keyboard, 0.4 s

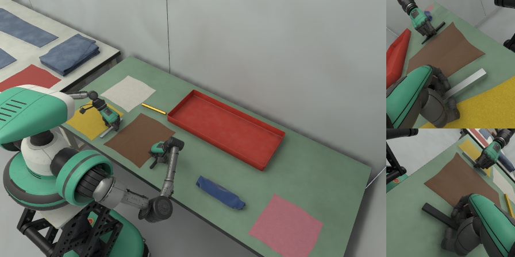R -149 1275 883, 1 100 0, -85 1 53, 13, tips 17 27 106, 17 67 107, 6 44 75, -10 41 66, -22 39 60. L -427 1277 1091, 3 100 -3, -83 4 55, 11, tips 17 -29 106, 18 -66 108, 6 -43 74, -10 -40 66, -21 -39 60. Base. Camera 1274, 2 76 65, 100 -3 0

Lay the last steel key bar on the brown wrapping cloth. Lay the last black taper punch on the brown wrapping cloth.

R> x8 thumb 1 5 0 index 1 -5 0 L> x8 thumb -1 -5 0 index 0 5 -1
